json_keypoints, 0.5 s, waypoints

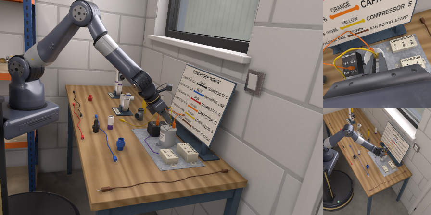R 243 -616 130, 44 -47 -76, -72 -69 1, 11. Base. Camera -786 -927 517, 90 31 -30, 36 -93 12
{"arm": {"points": [189.7, -558.8, 221.1, 254.0, -605.0, 129.5, 231.7, -626.2, 129.8]}, "base": [0.0, 0.0, 0.000]}

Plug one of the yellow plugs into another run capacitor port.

{"arm": {"points": [190.4, -558.4, 204.3, 250.6, -608.3, 112.7, 236.0, -622.1, 112.9]}, "base": [-0.2, 0.0, 0.000]}
